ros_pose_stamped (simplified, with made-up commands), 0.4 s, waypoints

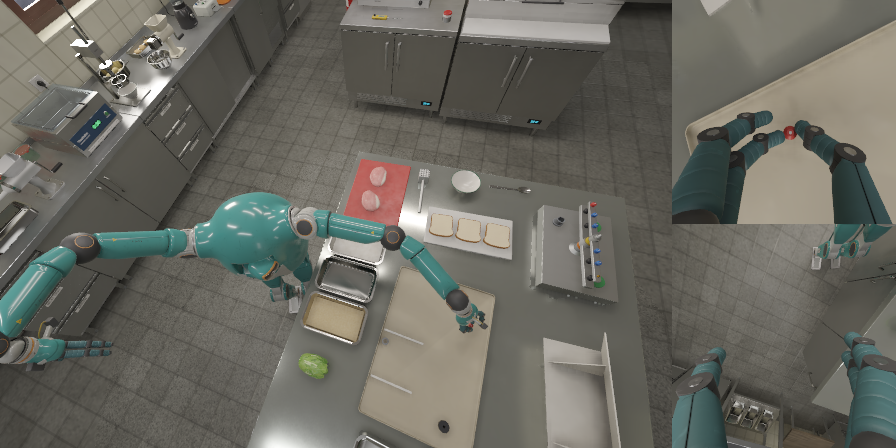R 385 -456 445, 0 0 -100, 0 100 0, 126, tips 0 -75 146, 12 74 147, -12 74 147. L 478 792 50, 30 40 -87, 53 -83 -20, 17, tips 0 21 148, 12 -20 147, -12 -6 145. Base. Camera 567 373 1257, -47 -3 -88, 16 98 -12
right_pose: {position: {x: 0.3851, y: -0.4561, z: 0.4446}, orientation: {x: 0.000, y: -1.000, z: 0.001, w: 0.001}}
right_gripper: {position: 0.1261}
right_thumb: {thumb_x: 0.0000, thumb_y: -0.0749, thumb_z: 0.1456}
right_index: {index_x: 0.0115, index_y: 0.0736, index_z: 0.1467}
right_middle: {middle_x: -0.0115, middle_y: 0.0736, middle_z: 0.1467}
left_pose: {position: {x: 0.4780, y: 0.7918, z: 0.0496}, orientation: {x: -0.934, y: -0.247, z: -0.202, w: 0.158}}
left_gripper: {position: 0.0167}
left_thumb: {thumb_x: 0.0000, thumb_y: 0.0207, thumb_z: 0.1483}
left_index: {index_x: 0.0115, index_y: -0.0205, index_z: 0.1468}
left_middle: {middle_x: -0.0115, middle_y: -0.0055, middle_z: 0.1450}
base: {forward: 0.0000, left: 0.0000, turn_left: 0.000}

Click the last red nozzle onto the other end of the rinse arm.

right_pose: {position: {x: 0.3843, y: -0.4566, z: 0.4438}, orientation: {x: 0.000, y: -1.000, z: 0.001, w: 0.002}}
left_pose: {position: {x: 0.4780, y: 0.7918, z: 0.0536}, orientation: {x: -0.934, y: -0.247, z: -0.202, w: 0.158}}
left_gripper: {position: 0.0017}
left_thumb: {thumb_x: 0.0000, thumb_y: 0.0170, thumb_z: 0.1474}
left_index: {index_x: 0.0115, index_y: -0.0220, index_z: 0.1459}
left_middle: {middle_x: -0.0115, middle_y: -0.0005, middle_z: 0.1441}
base: {forward: -0.0003, left: -0.0002, turn_left: 0.000}
